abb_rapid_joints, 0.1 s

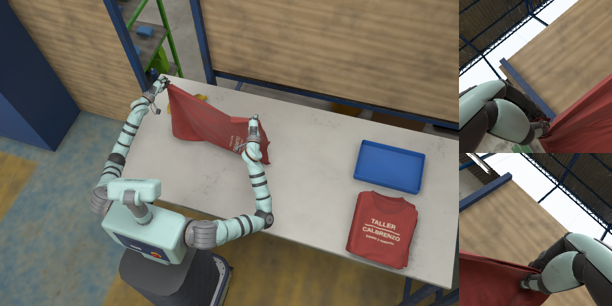R joints 40 44 -9 105 31 -44 43, 628 -252 1284, 84 17 -51, 50 11 86, 0, tips 13 32 106, 18 42 105, 3 39 105. L joints 52 32 -7 76 45 -30 8, 722 244 1270, 83 -21 -52, -50 14 -86, 1, tips 15 -34 103, 17 -48 105, 4 -47 105. Torso joints 356. Base. Camera -407 -667 2877, 45 25 -86, 34 -93 -9
T_ROB_R: MoveAbsJ [40.0,44.2,-9.4,104.7,31.2,-43.7,42.5], vmax, fine, tool0;
T_ROB_R: g_MoveTo 0.0;
T_ROB_R: Set_thumb [12.8,31.6,105.7];
T_ROB_R: Set_index [17.9,42.0,105.4];
T_ROB_R: Set_middle [2.6,39.4,105.3];
T_ROB_L: MoveAbsJ [51.9,32.4,-6.7,76.3,45.4,-30.4,8.1], vmax, fine, tool0;
T_ROB_L: g_MoveTo 0.5;
T_ROB_L: Set_thumb [14.5,-34.2,103.3];
T_ROB_L: Set_index [17.0,-47.9,105.3];
T_ROB_L: Set_middle [3.9,-46.8,104.6];
Set_torso [355.5];
Set_base [0.0,0.0,0.0];

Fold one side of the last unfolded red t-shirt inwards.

T_ROB_R: MoveAbsJ [38.3,44.2,-9.2,107.5,31.8,-46.6,43.9], vmax, fine, tool0;
T_ROB_R: g_MoveTo 0.2;
T_ROB_R: Set_thumb [14.5,53.0,97.7];
T_ROB_R: Set_index [16.5,29.0,99.8];
T_ROB_R: Set_middle [3.6,34.4,102.4];
T_ROB_L: MoveAbsJ [52.5,32.6,-8.5,73.0,46.7,-28.5,6.3], vmax, fine, tool0;
T_ROB_L: g_MoveTo 0.0;
T_ROB_L: Set_thumb [14.3,-45.6,98.9];
T_ROB_L: Set_index [16.6,-37.1,101.1];
T_ROB_L: Set_middle [3.4,-43.8,102.8];
Set_base [0.2,0.0,0.0];
